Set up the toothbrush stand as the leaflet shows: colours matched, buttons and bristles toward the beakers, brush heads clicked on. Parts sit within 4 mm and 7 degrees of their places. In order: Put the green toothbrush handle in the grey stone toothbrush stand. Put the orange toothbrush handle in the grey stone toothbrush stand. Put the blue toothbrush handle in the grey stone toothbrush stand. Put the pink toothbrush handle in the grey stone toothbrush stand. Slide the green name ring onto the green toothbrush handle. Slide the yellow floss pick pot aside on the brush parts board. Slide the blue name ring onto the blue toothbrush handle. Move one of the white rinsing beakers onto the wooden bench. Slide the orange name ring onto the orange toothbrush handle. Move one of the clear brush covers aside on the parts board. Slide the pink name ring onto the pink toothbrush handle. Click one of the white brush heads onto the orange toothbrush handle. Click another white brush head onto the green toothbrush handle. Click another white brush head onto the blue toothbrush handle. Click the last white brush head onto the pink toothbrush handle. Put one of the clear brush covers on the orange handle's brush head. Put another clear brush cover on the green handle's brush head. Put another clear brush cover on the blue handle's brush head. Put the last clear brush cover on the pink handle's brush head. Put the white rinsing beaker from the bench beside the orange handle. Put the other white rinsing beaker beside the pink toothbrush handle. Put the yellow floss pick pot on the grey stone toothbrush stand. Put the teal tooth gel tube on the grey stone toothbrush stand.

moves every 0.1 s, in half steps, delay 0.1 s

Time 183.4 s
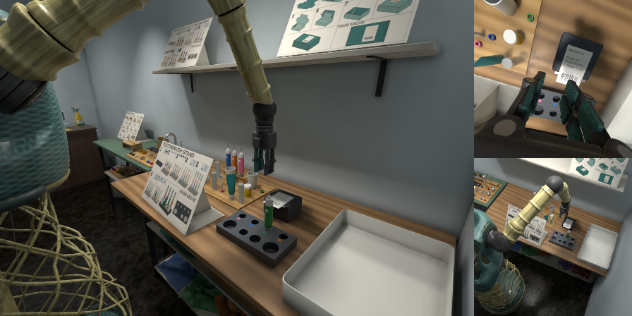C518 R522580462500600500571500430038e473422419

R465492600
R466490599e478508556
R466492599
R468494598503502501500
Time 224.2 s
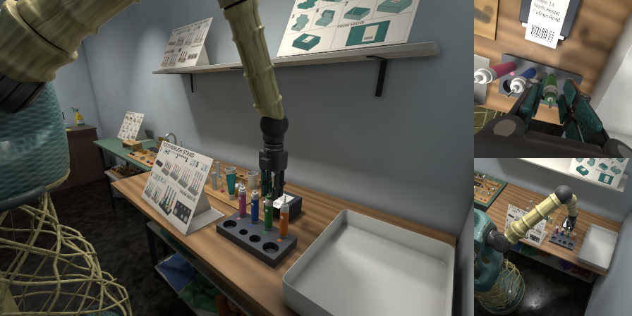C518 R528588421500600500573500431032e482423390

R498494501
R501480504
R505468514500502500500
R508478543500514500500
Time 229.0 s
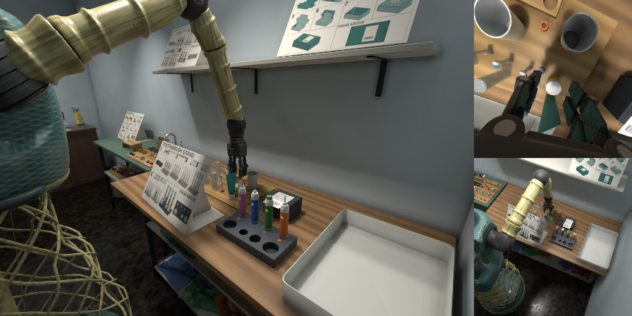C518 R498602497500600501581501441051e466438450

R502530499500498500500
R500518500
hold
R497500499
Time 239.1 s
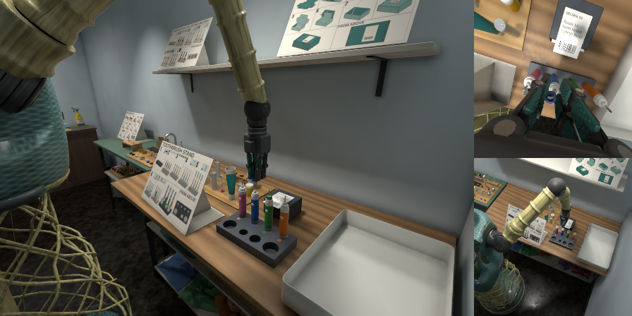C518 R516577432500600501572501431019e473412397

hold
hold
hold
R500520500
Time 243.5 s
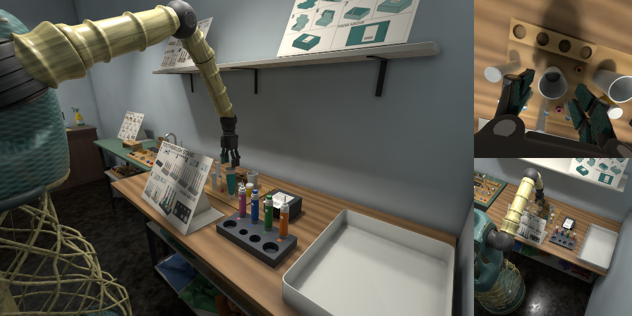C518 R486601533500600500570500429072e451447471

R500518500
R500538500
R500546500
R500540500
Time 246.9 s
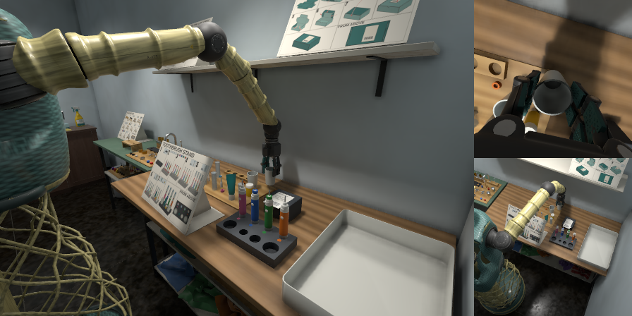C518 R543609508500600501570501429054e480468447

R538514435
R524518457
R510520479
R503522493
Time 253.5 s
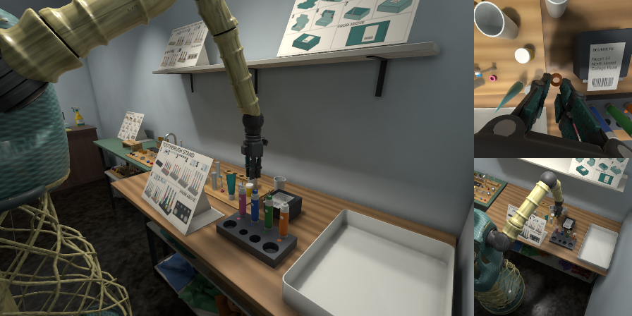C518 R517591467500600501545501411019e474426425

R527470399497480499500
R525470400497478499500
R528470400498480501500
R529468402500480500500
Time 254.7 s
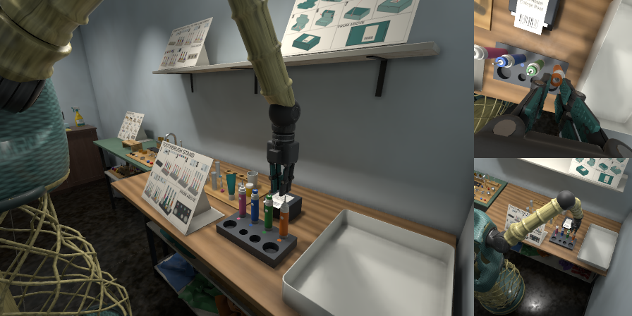C518 R533577405500600502572501431019e479417371

hold
R497496502
hold
R500502500
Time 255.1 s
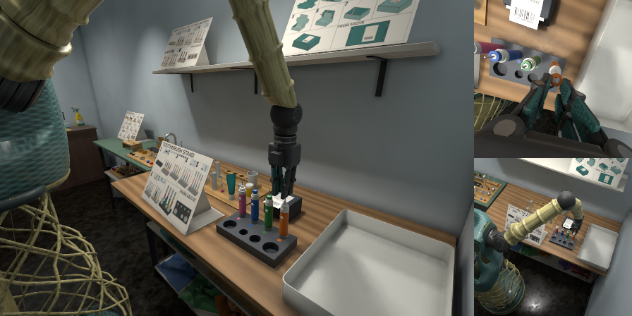C518 R533577404500600500573500431019e478417372

R500522500e512516496
R499538503
R500538500
R500528500
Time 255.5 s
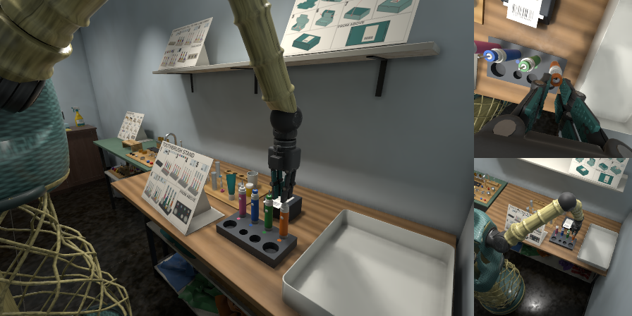C518 R533583404500600500572500431019e482421373

R498522501
R498518501
R498510501
hold
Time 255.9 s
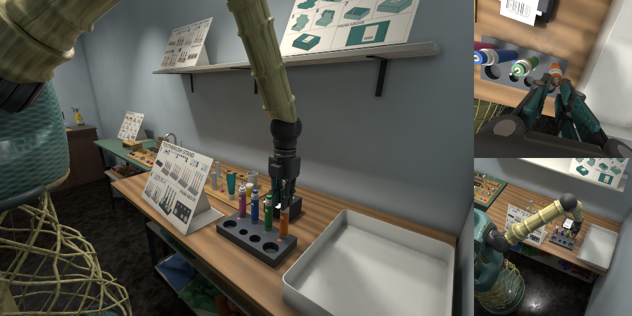C518 R533587404500600501572500431019e483424374

hold
R497502499500500500512
hold
hold
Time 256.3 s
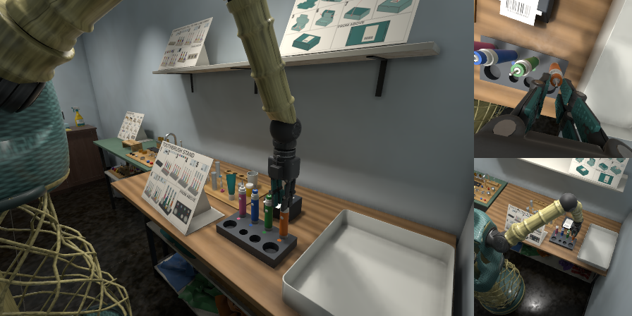C518 R533588404500600501572500431031e484424374

hold
R498484501
R498460501
R496448505
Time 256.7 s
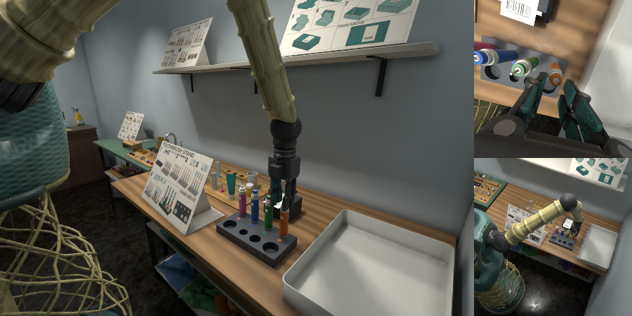C518 R533584404500600501572500431031e482421373

R490452514
R481468535500502500510
R469486565
R459498584
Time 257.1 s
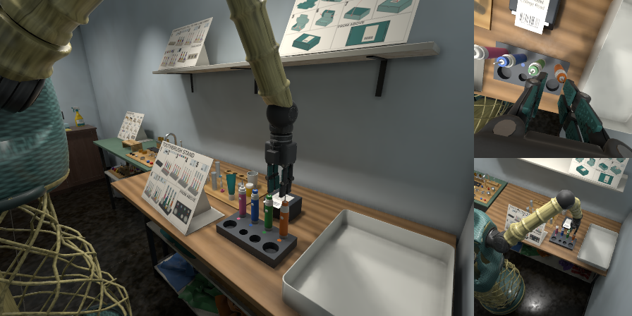C518 R528577415500600501572500430041e478415378

R453500593
R451498595
R453498593
R452504592
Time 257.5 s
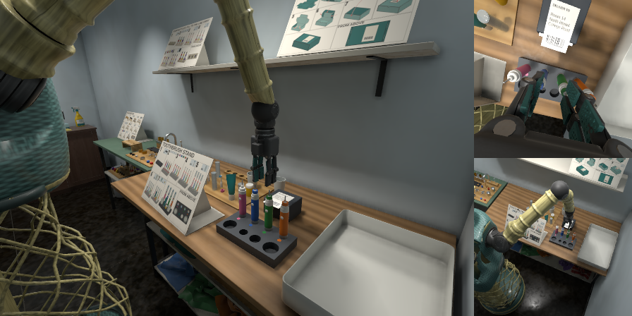C518 R519577432500600500572500430041e474413396

R450508593501502502500e486504571
R450512593e486506571
R451514590e482508576
R451516590e480510577
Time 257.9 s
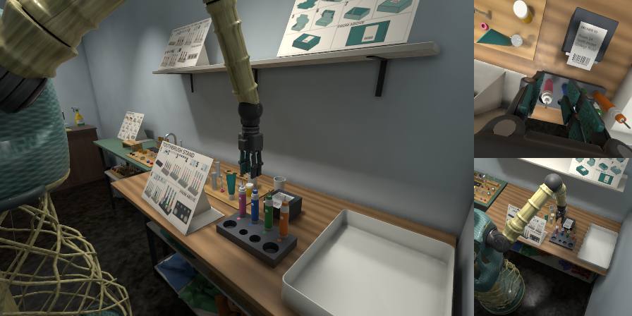C518 R506581455500600500571500430041e470414414

R449516591e477514576
R450516593e476514575
R451516590e475516573
R449516589e471516571
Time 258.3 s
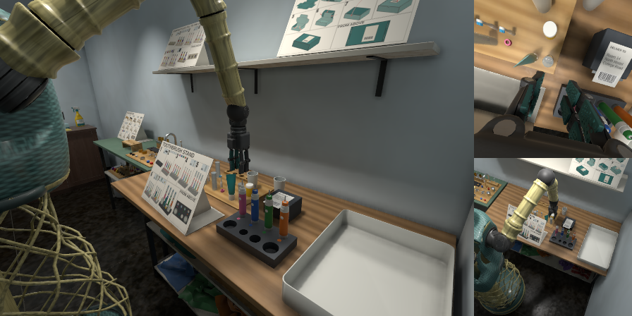C518 R497584473500600500571501430041e464417432

R447520588500502500500e468520573
R444522585
R442526581
R438528579
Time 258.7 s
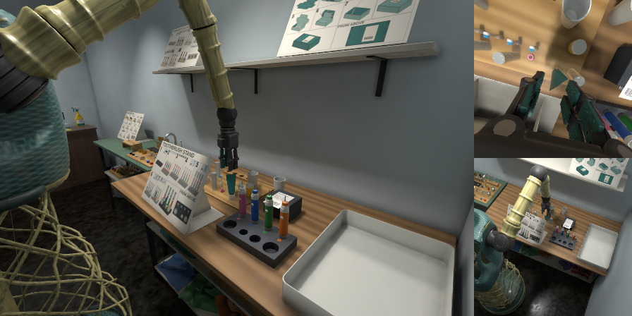C518 R484589491500600500570500429041e456422448

R436530576
R440532571
R442530564
R454524549502502499500
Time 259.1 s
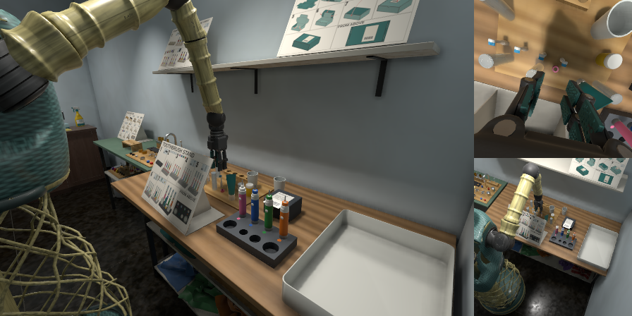C518 R469597508500600500570500429041e447429463

R471516535
R484510519
hold
hold
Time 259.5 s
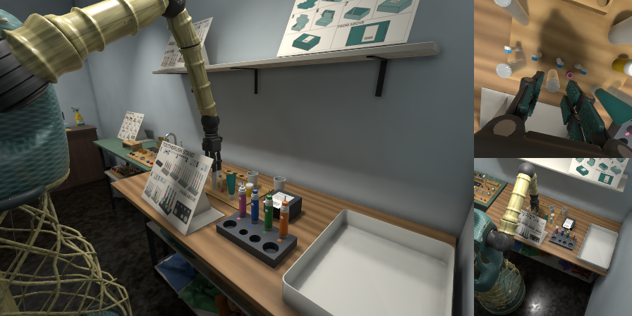C518 R466599512500600500570500428041e444431468

hold
hold
R497520499
R497540499
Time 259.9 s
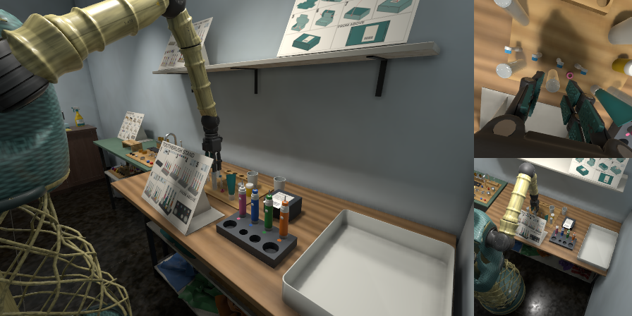C518 R466600512500600501570500429041e444432468

R500548500
R501542502
R500532500
R499520498
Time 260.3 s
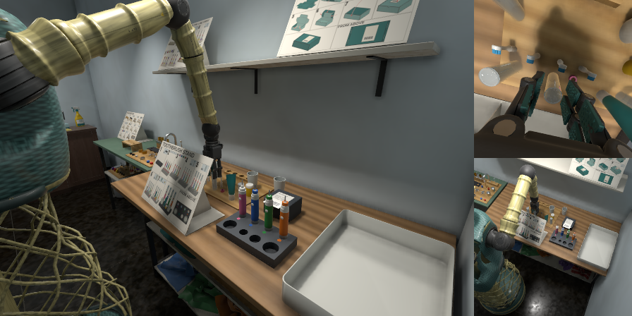C518 R466610512500600500570500428041e446440471

R500508500
hold
hold
R497500499500500500460
hold
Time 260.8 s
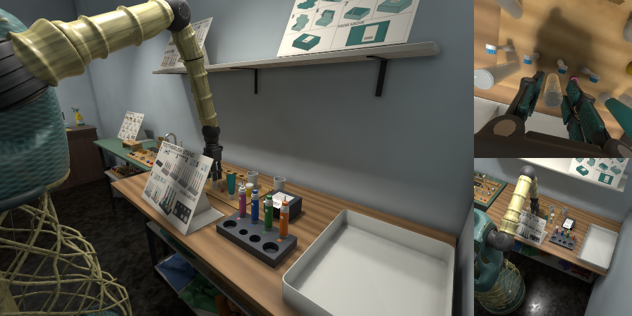C518 R466611512500600501570500428038e446441472

hold
hold
hold
hold
R501478504
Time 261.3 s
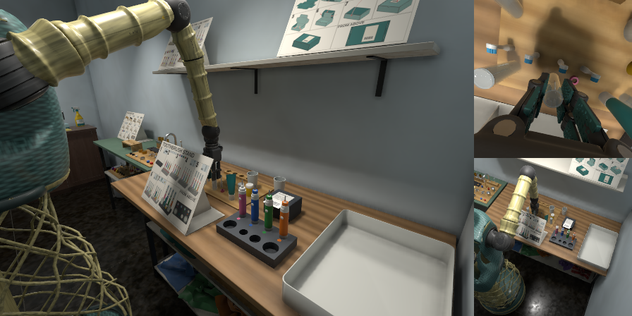C518 R466610512500600501570500428025e446441472

R499452513
R498428526
R499420537
R510428542
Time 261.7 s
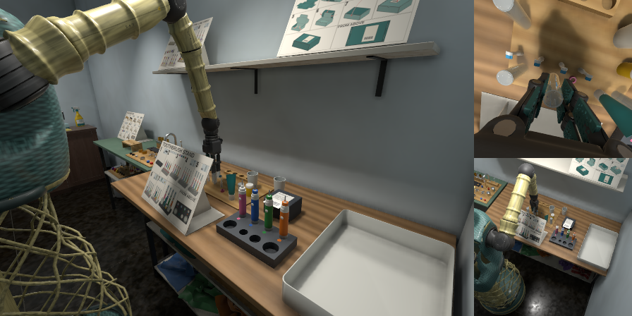C518 R466597517500600501570500428025e442431469

R524448542
R539478546e522510490
R547506550e532536500
R549540549e529562517
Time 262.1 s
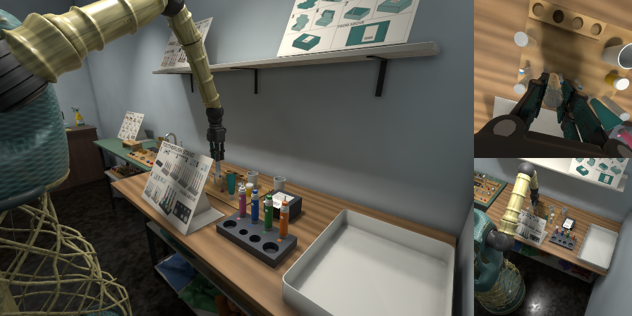C518 R474591527500600500570500428025e445432467

R547562550e525580526
R542566546e523582526
R536556541e518572522
R523544526e511554516
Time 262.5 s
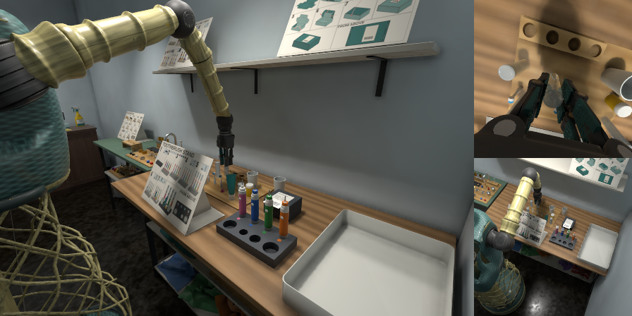C518 R484605538499600500570500428025e450450473

R510534510e505536511
R502526503e502522506
R498518501e501514504
R498508501e499506503
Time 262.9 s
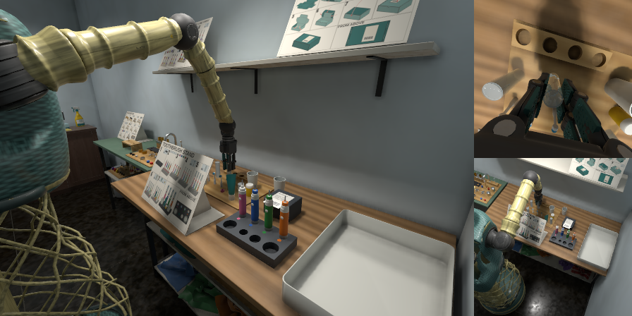C518 R484610539500600501570500428025e451456474

Re501504502
hold
hold
R500500500500500500516
hold
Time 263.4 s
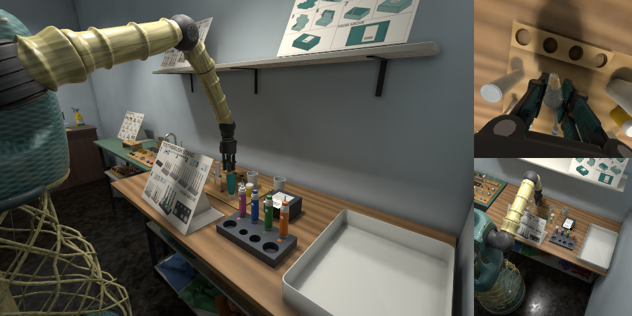C518 R484611539500600501570500428030e452456474

hold
hold
R499488498
R499466498
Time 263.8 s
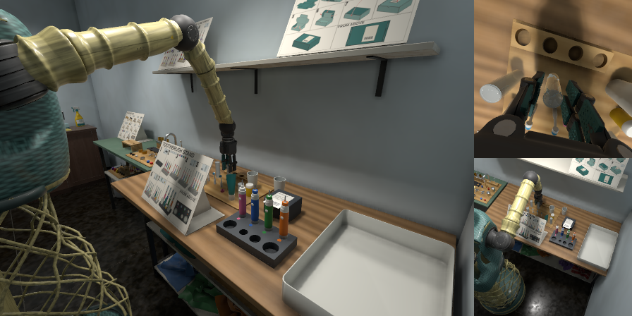C518 R484611539500600501570500428041e451455474

R499450498
R497444495
R492450478
R486456456500498500500
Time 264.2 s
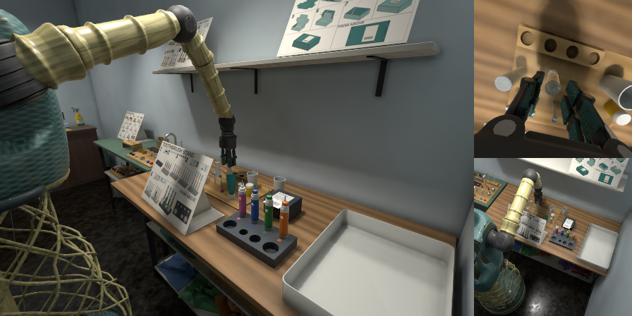C518 R484600538500600501570500428041e450445471

R481472433
R475492418499498503500
R474512413498496501491
R477530414
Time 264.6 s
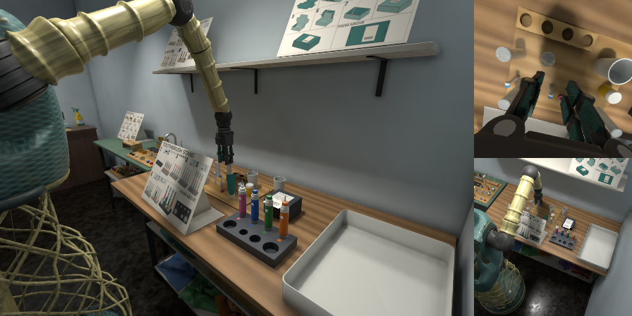C518 R479597520500600501572501430041e450435465

R477536421498498501500
R481536430
R487532446
R492524467
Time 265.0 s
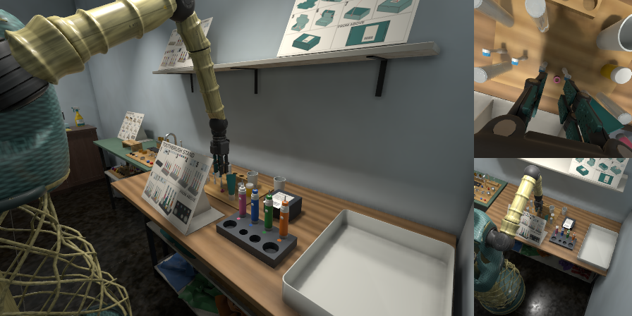C518 R475604505500600501572501431032e453435463

R494514485
R497504495
hold
hold
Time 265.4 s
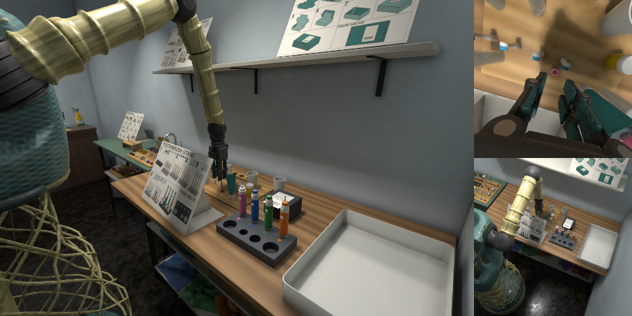C518 R474606503500600501572501431032e453436463

hold
R500518500
R500540500
R500558500
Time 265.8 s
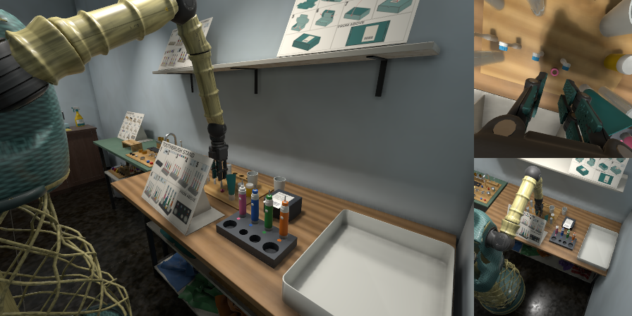C518 R474610502499600500572501431032e454440464

R501566502
R499560498
R497544499
R498528501
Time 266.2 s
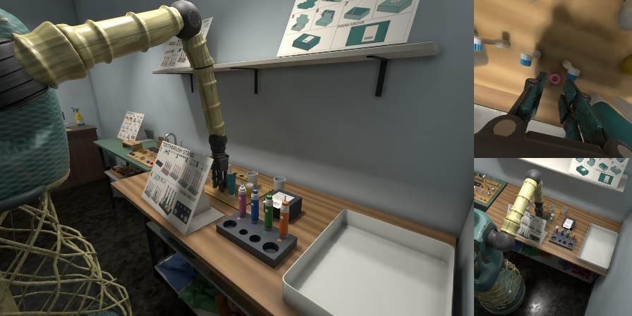C518 R474623502499600500572501431032e456451468

R500518500
hold
hold
hold
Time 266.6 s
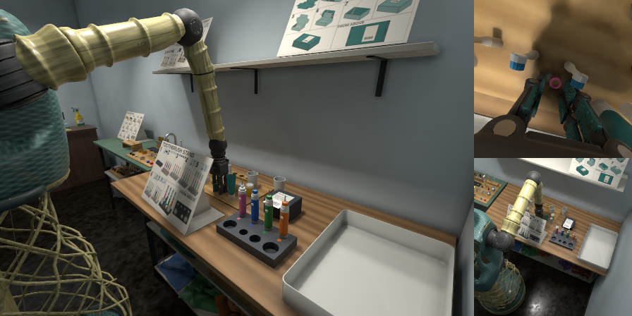C518 R474625502500600500572501431032e456453469

R498500501500498500468
hold
R500500500
hold
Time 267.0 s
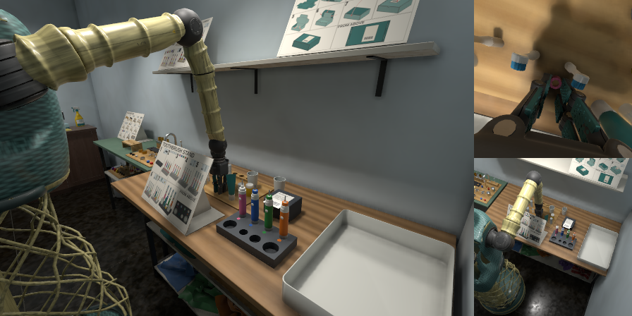C518 R474625503499600500573501431019e456453469

hold
hold
R501474497
R503446493
R508420487500502500500
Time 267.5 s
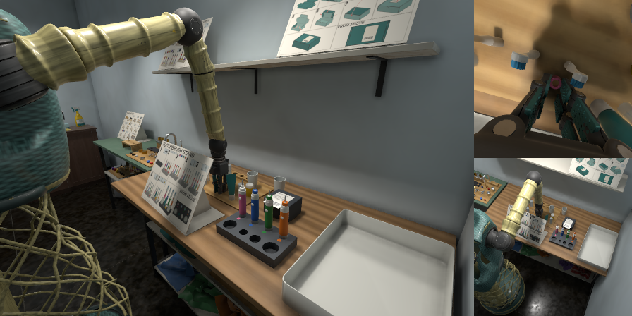C518 R475620502500600501573501431019e456448467

R514406478
R521402474
R526404470
R531410464
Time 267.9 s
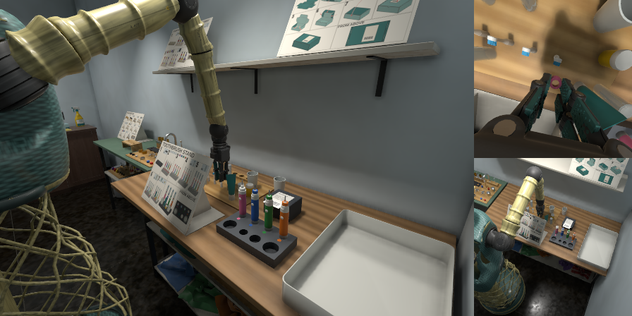C518 R478602497500600501572501431019e455430456

R534418454
R540438438
R543460422
R537474409
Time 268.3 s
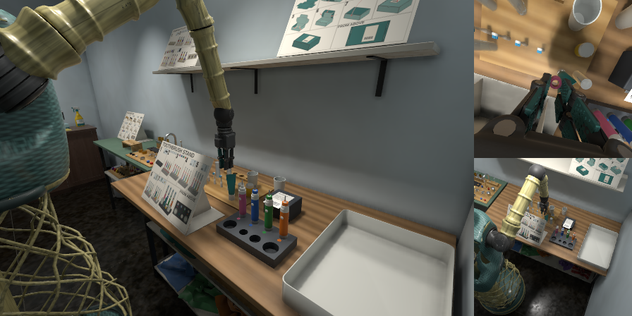C518 R488585483500600501572501431019e459418441

R528478403
R522480402e520472428
R521480400e519474426
R521480400e515474427
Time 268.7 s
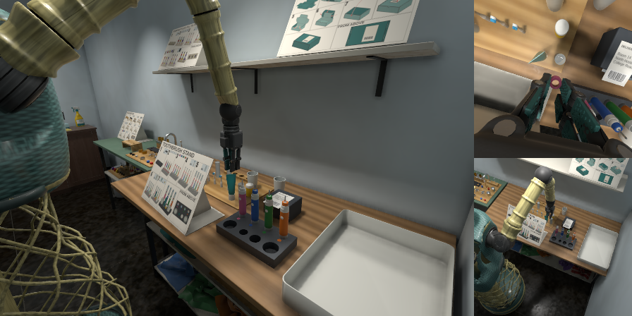C518 R493581464500600501572501431019e464412424

R522480402e512476426
R521484410e509482433
R517488423e508486441
R513494445
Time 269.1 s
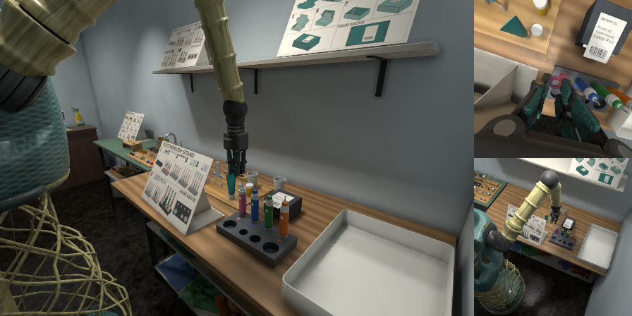C518 R498577444499600501572501431019e467408408

R509500467
R504502485
hold
hold
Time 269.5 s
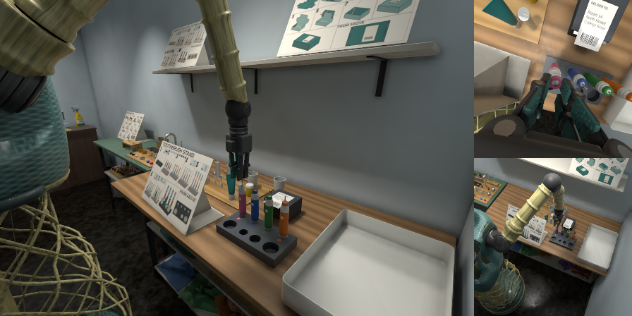C518 R500577437500600501572501431019e468408405

hold
R498520501
R498540501
R501542502
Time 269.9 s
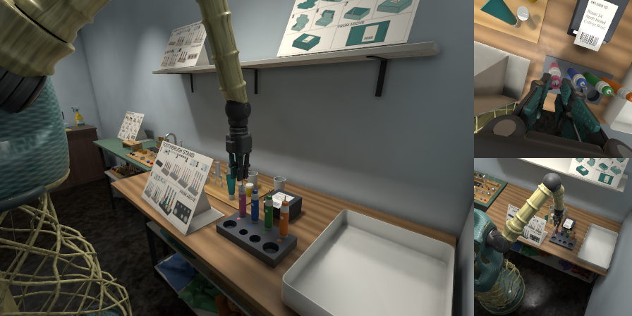C518 R500580437500600500572501431019e470411407

R501532502
R497522499
R497516499
R498510501
